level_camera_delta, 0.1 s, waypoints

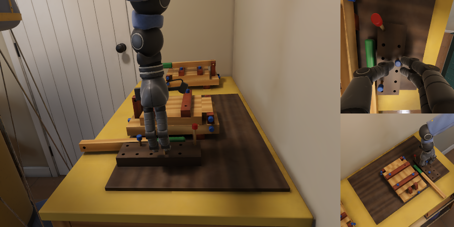R -47 315 536, 4 100 -9, -6 -8 -99, 14, tips 0 -19 177, 15 17 178, -15 18 178. Base. Camera 394, -3 40 92, 100 8 0

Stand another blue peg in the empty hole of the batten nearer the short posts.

R499500499499499500491t500505500i500495500m500495500 B500500500
